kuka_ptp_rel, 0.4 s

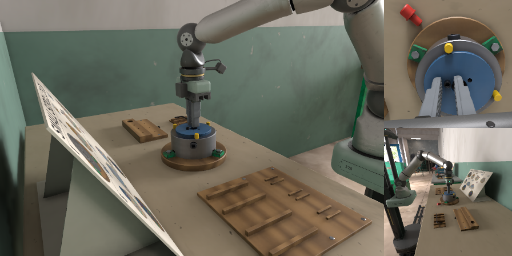R joints -6 41 -52 87 33 69 129, 541 -262 100, 0 0 -100, 1 100 0, 16. Torso joints 451. Camera 905 367 348, -47 -82 -35, -86 50 -2

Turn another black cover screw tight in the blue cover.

PTP_REL {A1 5.65, A2 -3.84, A3 10.08, A4 0.04, A5 -7.44, A6 -2.60, A7 -45.00}
SET_torso({t1 -1.0})
